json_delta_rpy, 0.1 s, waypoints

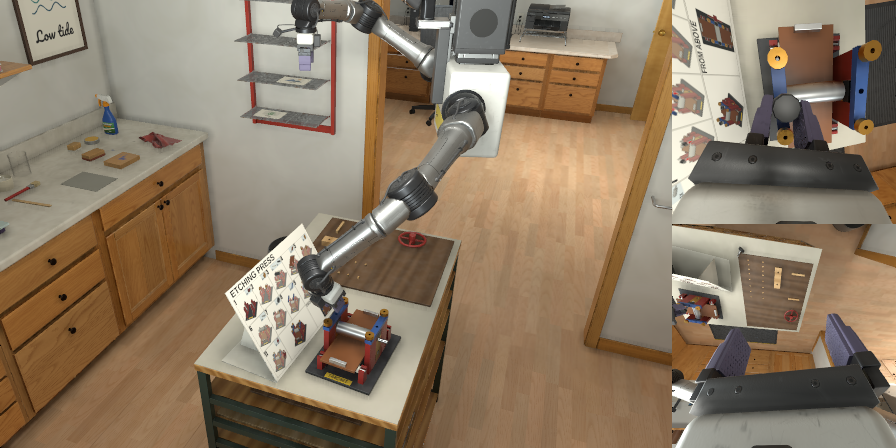R 544 -87 699, 0 0 -100, 0 -100 0, 94. L 410 559 188, -30 -40 -86, -80 60 0, 28. Base. Camera 345 1841 1195, 4 -86 -50, -100 -5 1

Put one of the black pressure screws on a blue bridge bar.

{"right": {"position": {"x": -0.2, "y": 0.2, "z": -1.1}}, "left": {"position": {"x": -1.0, "y": -0.1, "z": -4.5}, "rotation": {"roll": 0.3, "pitch": 0.0, "yaw": -0.1}, "grip": 0.00}, "base": {"forward": 0.1, "left": 0.1, "turn_left": 0.0}}
